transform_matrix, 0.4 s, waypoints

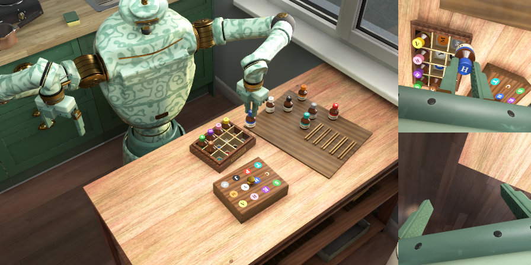R 362 -392 329, -1 0 -100, 74 67 0, 110. L 464 240 182, -1 0 -100, 96 29 -1, 21. Base. Camera 1412 -433 1237, -64 31 -71, 47 88 -4
right matrix: -0.669 0.743 -0.007 0.362 0.743 0.669 0.005 -0.392 0.009 -0.002 -1.000 0.329; gripper: 0.110
left matrix: -0.290 0.957 -0.006 0.464 0.957 0.290 0.001 0.240 0.003 -0.005 -1.000 0.182; gripper: 0.021
base: 0.000 0.000 0.000

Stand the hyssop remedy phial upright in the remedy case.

right matrix: -0.669 0.743 -0.007 0.362 0.743 0.669 0.006 -0.393 0.009 -0.001 -1.000 0.329
left matrix: -0.289 0.957 -0.008 0.434 0.957 0.289 -0.006 0.120 -0.003 -0.009 -1.000 0.167; gripper: 0.012
